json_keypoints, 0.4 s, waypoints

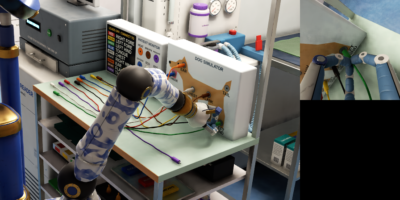R 647 51 51, 81 0 -58, -58 -1 -81, 2, tips 0 -5 130, 9 5 133, -10 5 133. Base. Camera -536 -1068 842, 57 72 -40, 80 -60 5
{"arm": {"points": [549.7, 50.1, 120.8, 653.6, 50.7, 59.8, 641.0, 50.6, 42.2], "thumb": [0.0, -4.9, 130.2], "index": [9.3, 4.7, 132.8], "middle": [-10.0, 4.7, 132.7]}, "base": [0.0, 0.0, 0.000]}

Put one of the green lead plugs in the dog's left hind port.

{"arm": {"points": [560.6, 49.7, 118.3, 664.1, 50.3, 56.6, 652.4, 50.1, 40.3], "thumb": [0.0, 0.7, 126.3], "index": [-4.7, -2.6, 121.8], "middle": [4.0, -2.5, 121.7]}, "base": [-0.1, 0.0, 0.000]}
